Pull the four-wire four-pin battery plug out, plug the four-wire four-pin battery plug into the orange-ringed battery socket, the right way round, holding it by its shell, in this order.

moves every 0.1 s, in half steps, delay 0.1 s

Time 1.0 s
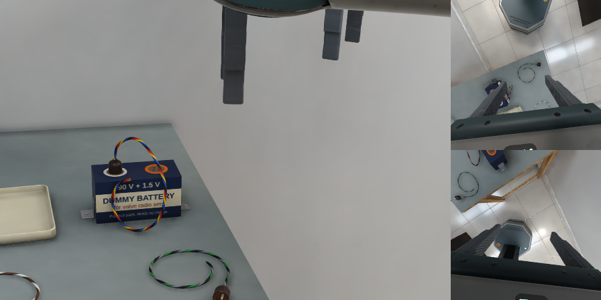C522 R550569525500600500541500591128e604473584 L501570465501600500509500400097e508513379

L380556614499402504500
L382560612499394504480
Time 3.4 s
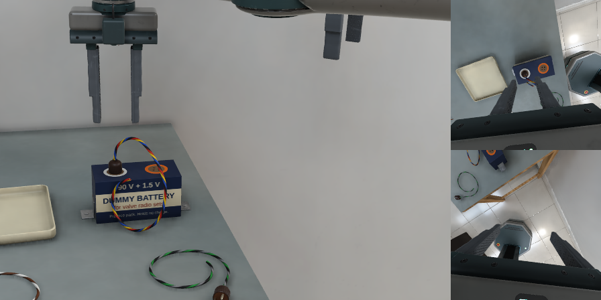C522 R550569525500600500541500591128e604473584 L459597506500600500599500512048e515526441

hold
L503504497
L503514495
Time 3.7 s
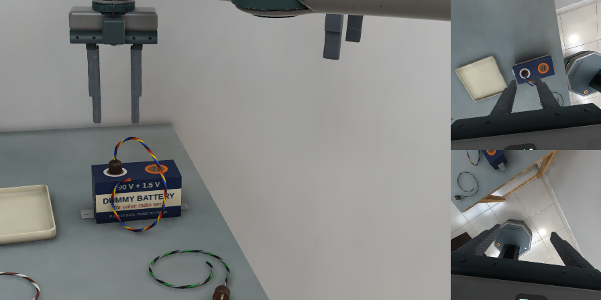C522 R550569525500600500541500591128e604473584 L459597506500600500599500512048e515526441

L503532495
L500550494
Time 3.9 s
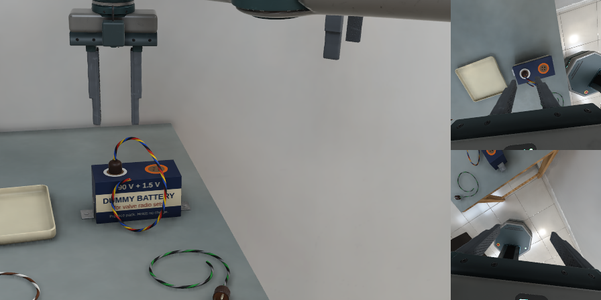C522 R550569525500600500541500591128e604473584 L459599506500600500599500512048e515527441

L501566496
L499576496
